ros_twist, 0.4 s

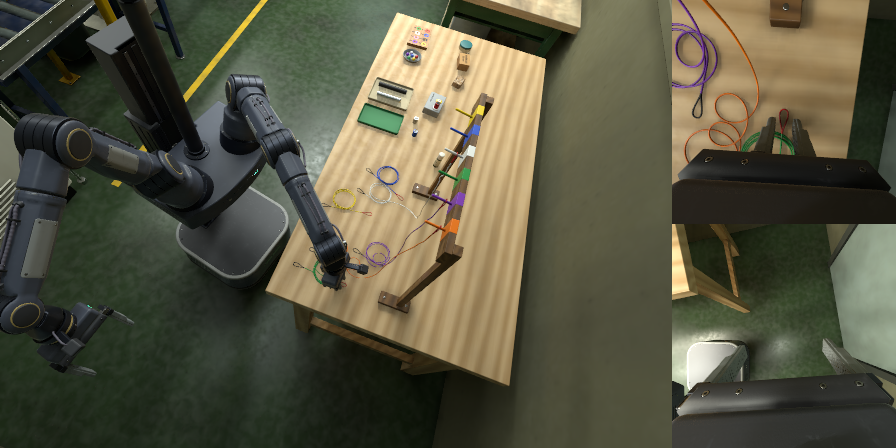R 306 -598 224, 34 4 -94, 10 -99 0, 110. L 654 -118 24, 23 4 -97, 17 -98 0, 23. Camera 729 -442 1080, -17 42 -89, 85 53 9

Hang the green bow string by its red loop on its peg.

right_twist: {linear: {x: 0.000, y: 0.000, z: 0.000}, angular: {x: 0.00, y: 0.00, z: 0.00}}
right_gripper: {position: 0.110}
left_twist: {linear: {x: -0.048, y: -0.010, z: -0.015}, angular: {x: 0.01, y: 0.00, z: -0.02}}
left_gripper: {position: 0.023}
